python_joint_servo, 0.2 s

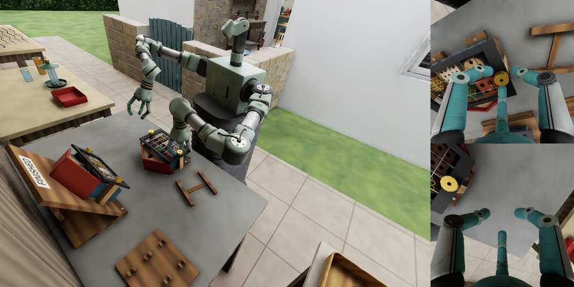R joints 108 48 -108 128 -133 91 -55, 482 -218 163, 39 -2 -92, 30 -94 15, 50, tips 0 -33 146, 29 17 147, -29 16 147. L joints 79 31 -77 117 -139 125 148, 426 107 111, 0 0 -100, -31 95 0, 39, tips 0 27 146, 24 -14 146, -24 -13 146. Torso joints 351. Base. Camera 797 693 738, -56 -54 -63, -76 64 11
right.servo_j([1.894, 0.846, -1.886, 2.228, -2.325, 1.592, -0.959])
right.gripper.move(0.050)
right.move_thumb(0.000, -0.033, 0.146)
right.move_index(0.029, 0.017, 0.147)
right.move_middle(-0.029, 0.016, 0.147)
left.servo_j([1.384, 0.535, -1.348, 2.035, -2.429, 2.184, 2.590])
left.gripper.move(0.039)
left.move_thumb(0.000, 0.027, 0.146)
left.move_index(0.024, -0.014, 0.146)
left.move_middle(-0.024, -0.013, 0.146)
torso.move(0.351)
base.move(0.000, 0.000, 0.000)

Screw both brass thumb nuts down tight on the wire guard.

right.servo_j([1.917, 0.785, -1.918, 2.212, -2.264, 1.540, -1.214])
right.move_index(0.029, 0.017, 0.146)
right.move_middle(-0.029, 0.016, 0.146)
left.servo_j([1.361, 0.530, -1.319, 2.035, -2.464, 2.223, 2.742])
left.move_middle(-0.024, -0.014, 0.146)
